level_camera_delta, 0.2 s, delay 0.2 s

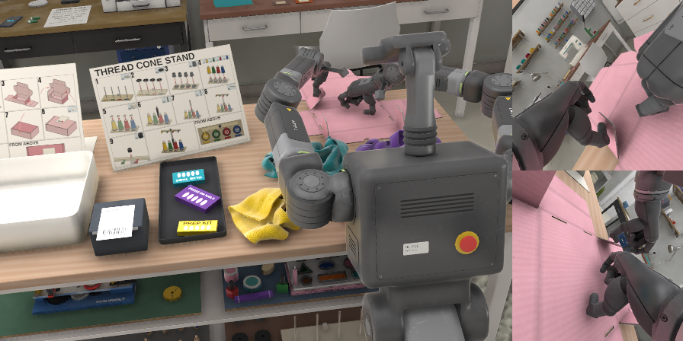R 274 853 1585, -1 97 26, -88 -14 46, 29, tips 16 16 107, 16 78 107, 6 44 74, -10 40 66, -21 39 59. L 169 806 1672, -2 95 31, -39 28 -88, 30, tips 17 -16 107, 16 -78 108, 6 -44 74, -10 -40 66, -22 -39 60. Base. Camera 856, -3 56 83, 100 5 0

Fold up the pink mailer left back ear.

R499508500500500501502t503498501i500500500m500500500r500500500l500500500 L517536505501489498501t499501500i500500500m500500500r500499500l500500500 B500500500
